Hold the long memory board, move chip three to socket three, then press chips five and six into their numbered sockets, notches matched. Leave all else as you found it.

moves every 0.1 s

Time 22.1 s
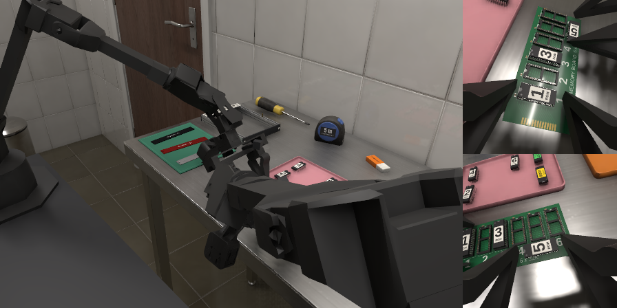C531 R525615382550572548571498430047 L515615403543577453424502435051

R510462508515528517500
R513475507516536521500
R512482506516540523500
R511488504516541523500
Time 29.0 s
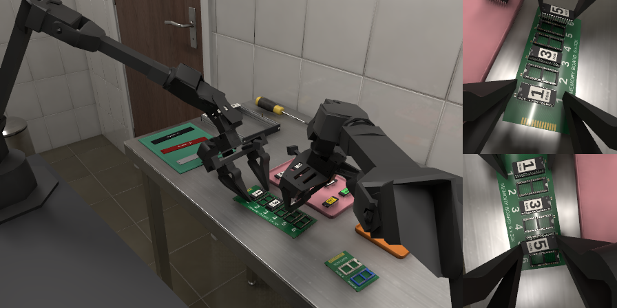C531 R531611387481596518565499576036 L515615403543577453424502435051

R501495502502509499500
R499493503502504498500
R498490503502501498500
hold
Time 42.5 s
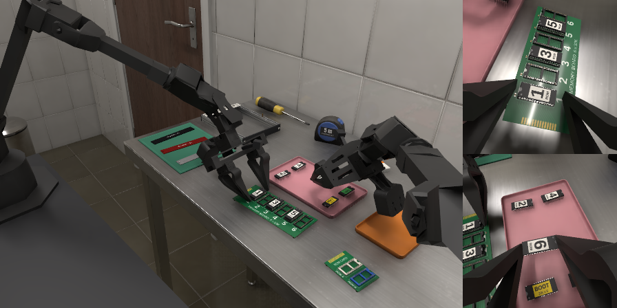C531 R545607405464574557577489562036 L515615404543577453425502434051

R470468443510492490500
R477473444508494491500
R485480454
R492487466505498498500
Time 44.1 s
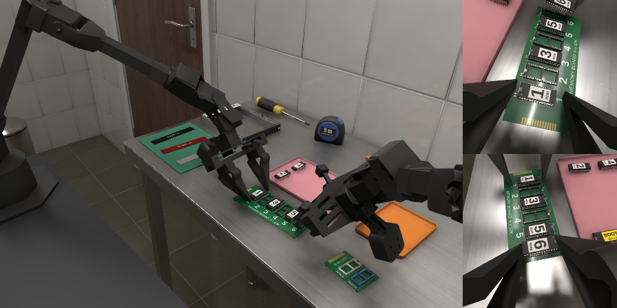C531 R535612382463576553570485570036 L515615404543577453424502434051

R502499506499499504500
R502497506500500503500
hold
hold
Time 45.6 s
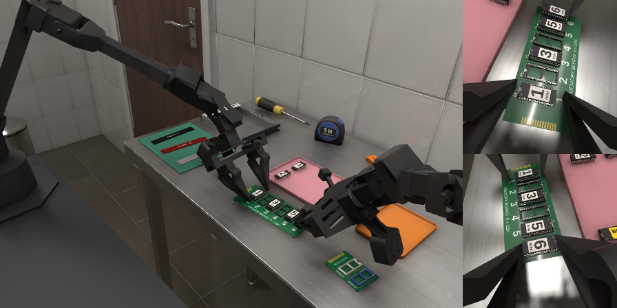C531 R535615383458576550570492571036 L515615404543577453424502434051

R501496504501500502500
hold
hold
hold
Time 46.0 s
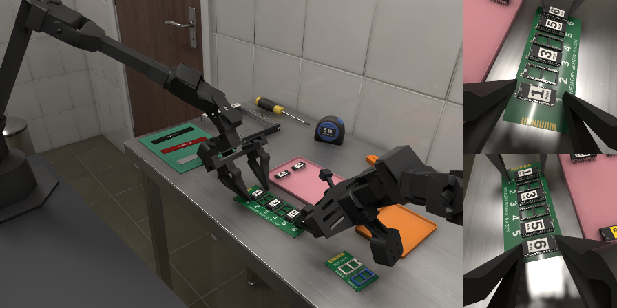C531 R535615383457575550570493571036 L515615404543577453424502434051

R501490504502501500500
R501486505503501499511
R501485505
hold
hold
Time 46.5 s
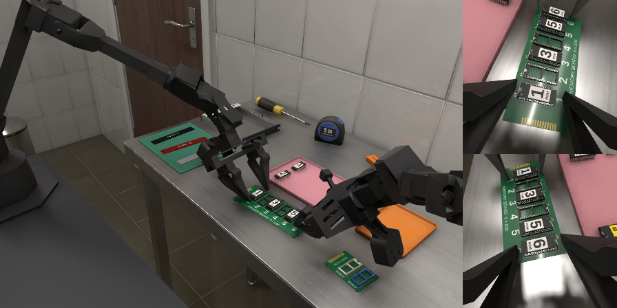C531 R535615383457576549570493571047 L515615404543577453424502434051

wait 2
R498484506503501501500
R497485507502501502500
R496485507
R496485507503501502500
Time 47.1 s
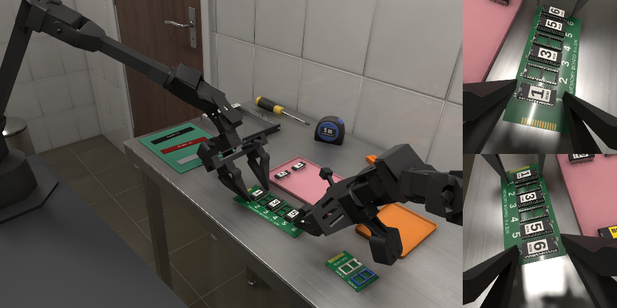C531 R535615383457576550571494570047 L515615404543577453424502435051

hold
hold
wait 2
R501491504501500501500
R502493504501501502500
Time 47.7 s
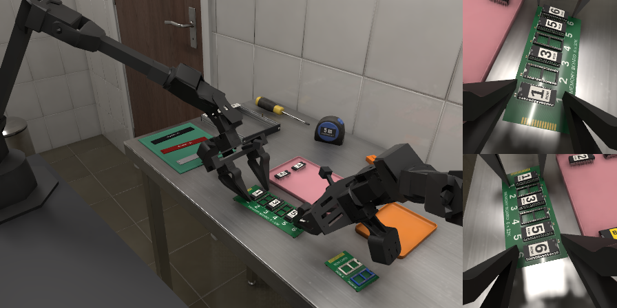C531 R535614383456575550571495570047 L515615404543577453424502435051

R503494504
hold
R502494504501500501500
hold
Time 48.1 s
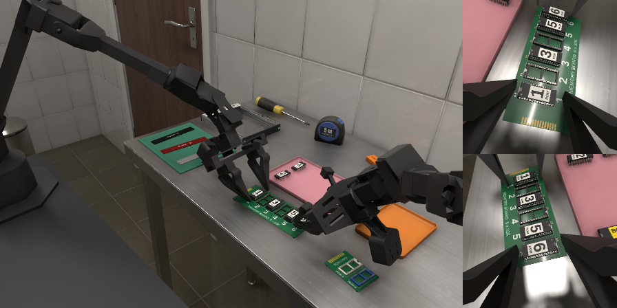C531 R535614383456575550572497569047 L515615404543577453424502435051

hold
hold
R501494504501500501500
hold
hold
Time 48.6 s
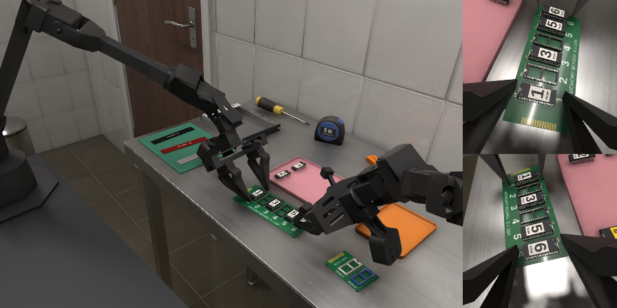C531 R535615383455575549571498570047 L515615404543577453424502435051

R501493504502500501500
hold
hold
R502493504502500500460
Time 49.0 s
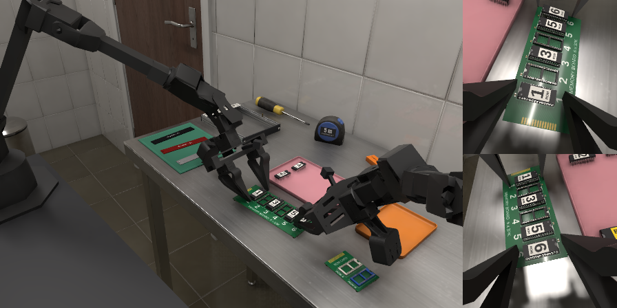C531 R535614383454574549571498570047 L515615404543577453424502435051

R501493503502500500460
R502493504502500500464
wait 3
R500504498499500500500
R500516493496499500500
R499527487493499500500
R499536482491499500500
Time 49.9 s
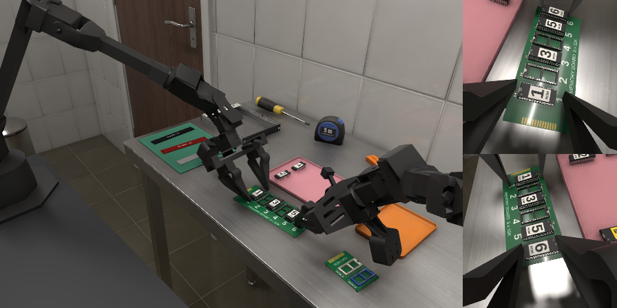C531 R535615383454574549571498570036 L515615404543577453424502434051

R498538481
R498538481491498499500
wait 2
R499520489494498499500
R500503497498499499500
R501486503502499499500
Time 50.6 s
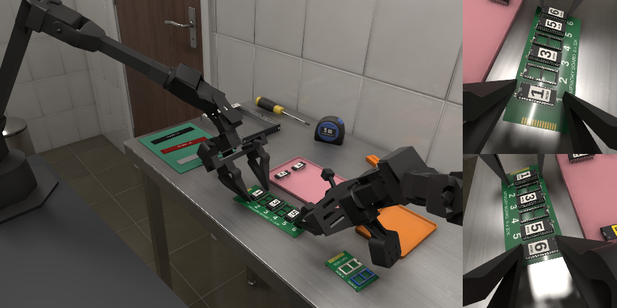C531 R535615383454574549572498569036 L515615404543577453424502435051

R501471509506500499500
R501468510507500499500
R501467510
hold
hold
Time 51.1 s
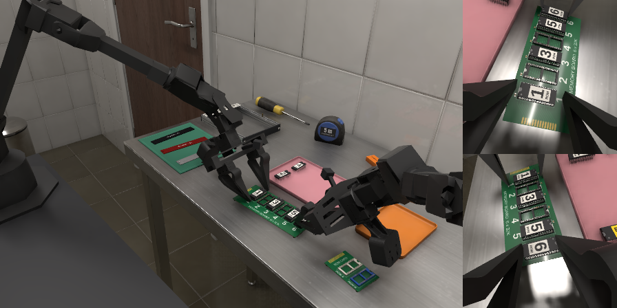C531 R535615383455575549572498570036 L515615404543577453424502435051

R501468510507500499511
hold
hold
hold
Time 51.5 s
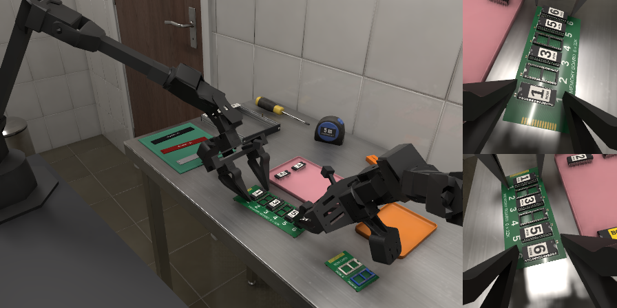C531 R535614384455574549572497570047 L515615404543577453424502435051

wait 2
R501467506 L499501501501500500500
R501461504 L503488501501500497500
R502450496505500499500 L507474501501500495500
R502438486504500500519 L507460501501499494515
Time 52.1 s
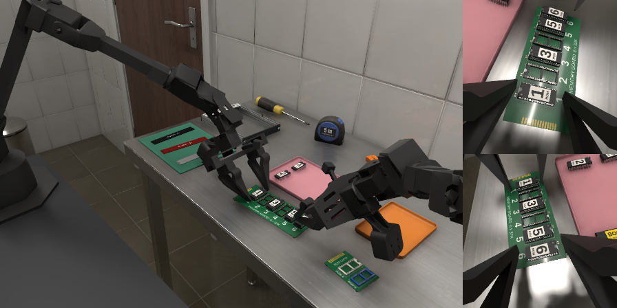C531 R535611383455574549572498570052 L515615404543577453424502435051

R503427473 L500446502500499495500
R503422463 L490431502500500495500
R502424462 L477419503
R502433464 L465416504
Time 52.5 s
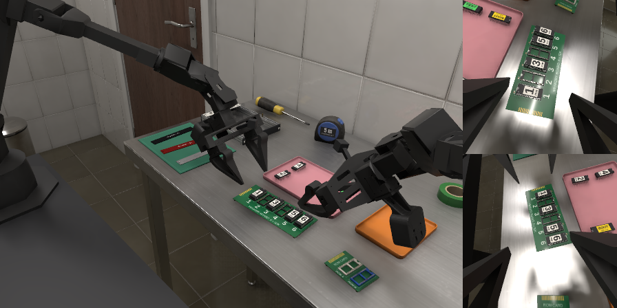C531 R536594373454574549572498570066 L511602404543577453425502434066

R501446472505501499500 L460423504
R501459479 L461432503
R501469487 L469447502
L477460502
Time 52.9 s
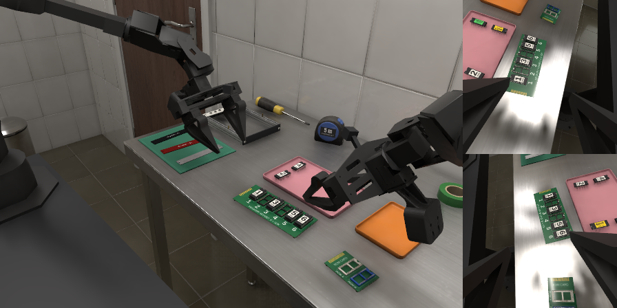C531 R536587367455574550572498569066 L501587405543577453424502435066

L486471501
hold
R500480498
hold
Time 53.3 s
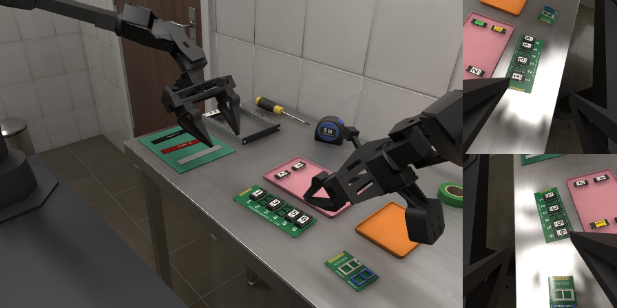C531 R536587366455574549572498569066 L498584405543577453424502435066

hold
hold
hold
hold
